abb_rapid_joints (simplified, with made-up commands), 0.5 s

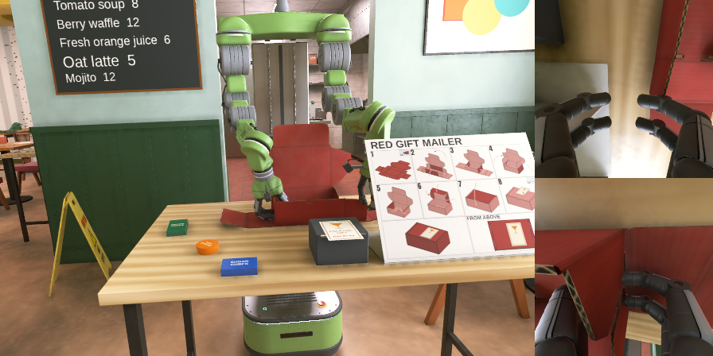R joints -7 -7 66 26 54 -120 140, 455 -93 5, -24 19 -95, -5 -98 -19, 0, tips 19 -9 129, 18 4 126, -18 7 129, -18 -8 131. L joints -2 14 49 31 40 -117 40, 588 179 60, -1 -1 -100, -100 1 1, 32, tips 18 23 128, 18 -24 131, -18 -24 131, -18 24 130. Torso joints 726. Base. Camera 1499 -175 368, -97 6 -22, 7 100 -4
T_ROB_R: MoveAbsJ [-7.3,-7.5,66.1,25.8,53.7,-119.8,139.6], v10, fine, tool0;
T_ROB_R: g_MoveTo 0.0;
T_ROB_R: Set_thumb [18.5,-8.5,128.7];
T_ROB_R: Set_index [18.4,3.9,126.0];
T_ROB_R: Set_middle [-18.4,7.1,129.1];
T_ROB_R: Set_ring [-18.4,-7.9,131.0];
T_ROB_L: MoveAbsJ [-1.8,13.9,48.9,31.4,39.6,-116.5,40.4], v10, fine, tool0;
T_ROB_L: g_MoveTo 31.5;
T_ROB_L: Set_thumb [18.2,23.4,128.2];
T_ROB_L: Set_index [18.4,-24.1,130.6];
T_ROB_L: Set_middle [-18.4,-24.1,130.8];
T_ROB_L: Set_ring [-18.4,24.2,130.5];
Set_torso [725.7];
Set_base [0.0,0.0,0.0];

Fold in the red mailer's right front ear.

T_ROB_R: MoveAbsJ [-7.1,-6.3,65.4,23.4,54.6,-119.5,139.2], v20, fine, tool0;
T_ROB_R: Set_thumb [18.5,3.8,120.7];
T_ROB_R: Set_index [18.4,-13.5,116.0];
T_ROB_R: Set_middle [-18.4,-13.3,115.3];
T_ROB_R: Set_ring [-18.4,13.3,115.1];
T_ROB_L: MoveAbsJ [-3.2,-1.4,56.1,41.5,43.0,-118.2,43.6], v150, fine, tool0;
T_ROB_L: g_MoveTo 45.9;
T_ROB_L: Set_thumb [19.1,31.7,132.9];
T_ROB_L: Set_index [18.4,-27.6,130.7];
T_ROB_L: Set_middle [-18.4,-27.6,130.9];
T_ROB_L: Set_ring [-18.4,27.7,130.5];
Set_torso [722.1];
Set_base [-0.3,-0.2,-0.1];
